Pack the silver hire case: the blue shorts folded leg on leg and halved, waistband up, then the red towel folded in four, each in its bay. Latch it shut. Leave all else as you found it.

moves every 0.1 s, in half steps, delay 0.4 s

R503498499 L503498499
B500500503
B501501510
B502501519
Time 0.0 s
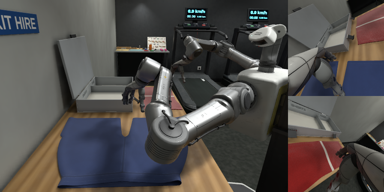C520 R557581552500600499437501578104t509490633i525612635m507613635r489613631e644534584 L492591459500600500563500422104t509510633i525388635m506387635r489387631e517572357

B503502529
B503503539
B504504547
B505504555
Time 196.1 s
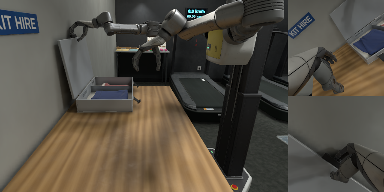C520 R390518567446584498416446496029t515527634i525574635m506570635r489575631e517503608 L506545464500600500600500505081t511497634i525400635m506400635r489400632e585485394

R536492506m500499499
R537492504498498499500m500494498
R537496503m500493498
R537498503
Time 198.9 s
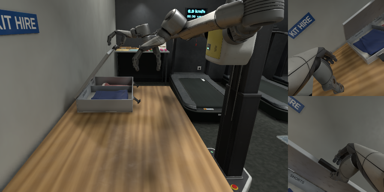C520 R449530570441581497419441496033t514526634i525574636m507575635r489575631e535519653 L506545465500600500600500505081t511497634i525400635m506400635r489400632e586485394

R539538504499500506500e517526510
R535538503499500506500
R533536502500500504500t501503499
R530532500500500504500
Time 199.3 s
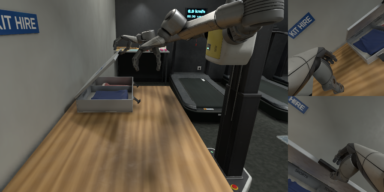C520 R459539570438579497421438496033t514526635i525574636m507575635r489575631e539526656 L506545465500600500600500505081t511497634i525400635m506400635r489400632e586485394

R527532501500500504500
R522528501500500504500
R517520503
R511510501
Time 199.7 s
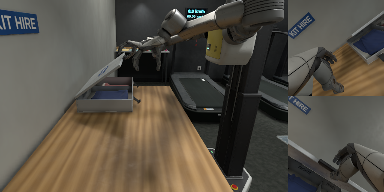C520 R467547571435576497424435497032t515526634i525574636m507575635r489575631e543532658 L506545465500600500600500505081t511497634i525400635m506400635r489400632e586485394

R504502500
Rt501504499
hold
R503498502499500502500
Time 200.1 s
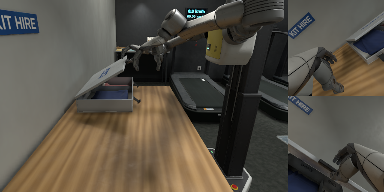C520 R471553571433574497426433497032t515526634i525574636m507575635r489575631e547538659 L506545465500600500600500505081t511497634i525400635m506400635r489400632e586485394

R508506502501500503500
R515518502501500503500e506508501
R520526502500500504500e511514501
R521532503499500506500e515522502
R521536503499500506500t500503500
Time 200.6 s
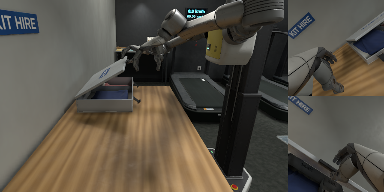C520 R471553571433574497426433497032t515527634i525574636m507575635r489575631e547539659 L506545465500600500600500505081t511497634i525400635m506400635r489400632e586485394

R524540502500500504500
R522540501500500504500
R520542502499500506500
R519544504500500504500t500502500e517522498
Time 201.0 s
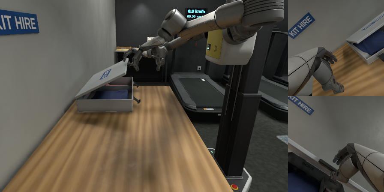C520 R474558571430572497428430497031t515527634i525574636m507575635r489575631e550542659 L506545465500600500600500505081t511497634i525400635m506400635r489400632e586485394

R518542501500500504500e514518499
R515540502499500506500e514520496
R515540502500498504500
R512538502500500504500
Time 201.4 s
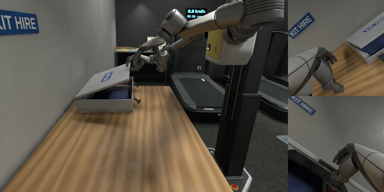C520 R478568571427569497431427497031t515527634i525574636m507575635r489575631e555549659 L506545465500600500600500505081t511497634i525400635m506400635r489400632e586485394

R510536503
R509534500501500503500t501503499
R507530499
R506530501e503508495
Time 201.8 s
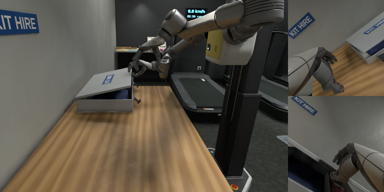C520 R481577571425566496434425497032t515526635i525574636m507575635r489575631e558554659 L506545465500600500600500505081t511497634i525400635m506400635r489400632e586485394

R506526501499500502500e502506497
R506522501
R505522503499500502500
R503518502
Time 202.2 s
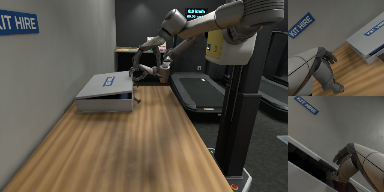C520 R483585571423564497436423497032t515527634i525574636m507575635r489575631e561558657 L506545465500600500600500505081t511497634i525400635m506400635r489400632e586485394

R503516502
R502512501
R502510501
R502510501
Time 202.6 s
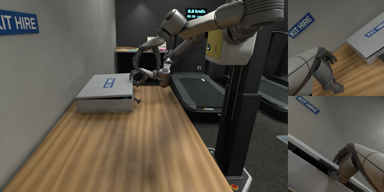C520 R484591571422563496437422497032t515527634i525574636m507575635r489575631e563560656 L506545465500600500600500505081t511497634i525400635m506400635r489400632e586485394

R502510501
R502508501
R502506501
R502506501501500503500t500501500
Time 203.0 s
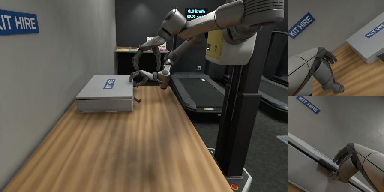C520 R484595571422562496438422497032t515527634i525574636m507575635r489575631e563562655 L506545465500600500600500505081t511497634i525400635m506400635r489400632e586485394

R502506501t500498501
R502506501
R503506502e494498499
R503504502
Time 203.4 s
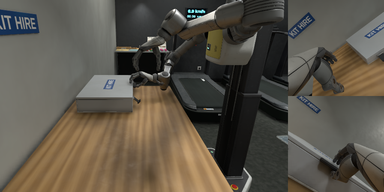C520 R484597571422563496438422497029t515529634i525574636m507575635r489575631e564562655 L506545465500600500600500505081t511497634i525400635m506400635r489400632e586485394

hold
hold
R520498502499500497500m500498500 L503506515500500504500t500497500i500503500m500503500r500503500
R535494503500500496500i500498499 L503516527500500509500t501494500i500507500m500507500r500506500
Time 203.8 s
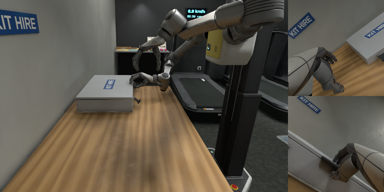C520 R484598571421561497439421497032t515527635i525575636m507576635r489575631e564563654 L506545465500600500600500505081t511497634i525400635m506400635r489400632e586485394

R534494505500500496500m499497499 L503518527500500512500t501491500i500510500m500510500r500509500
R526496507500500496500m500499500 L503516523500500509500t502490500i500510500m500511500r500510500
R521496507i500501501 L503516523499500506500t502489500i500510500m501510500r500511500
R519496506499500497500m500501500 L502516524498502508500t502490500i500510500m501510500r500511500e479548504
